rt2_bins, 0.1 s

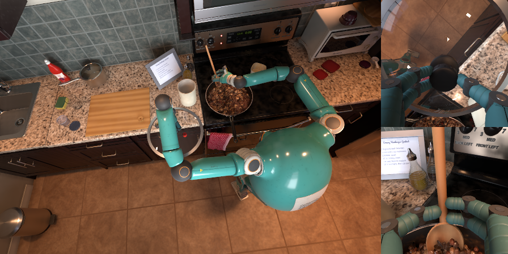R 688 98 134, 86 25 -46, 28 -96 1, 5, tips 0 -13 129, 12 9 131, -12 9 130. L 377 500 244, 0 -1 -100, 93 37 -1, 33, tips 0 26 145, 12 -24 146, -12 -24 146. Base. Camera -85 507 1124, 43 -9 -90, -37 -93 -8

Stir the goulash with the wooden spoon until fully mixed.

0 130 119 122 128 128 126 255 128 128 128 128 128 128 128 128 128 128 128 128 128 128 128 219 128 128 128 128 128 128 128 128 128 128 128 128
